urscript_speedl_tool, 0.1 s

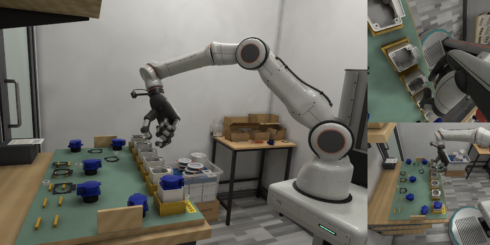R -102 268 931, -19 63 -76, 69 63 35, 10, tips 24 44 154, 25 89 156, 9 62 105, -14 57 94, -30 56 84. Base. Camera 380, 1 19 98, 100 -5 0

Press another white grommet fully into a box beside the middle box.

speedl(in_tool([0.005, -0.062, -0.023, -0.96, -0.01, -1.31]), a=5)
rq_move(237)
set_thumb([0.000, 0.000, 0.000])
set_index([0.000, 0.000, 0.000])
set_middle([0.000, 0.000, 0.000])
set_ring([0.000, 0.000, 0.000])
set_little([0.000, 0.000, 0.000])
set_base([0.000, 0.000, 0.00])
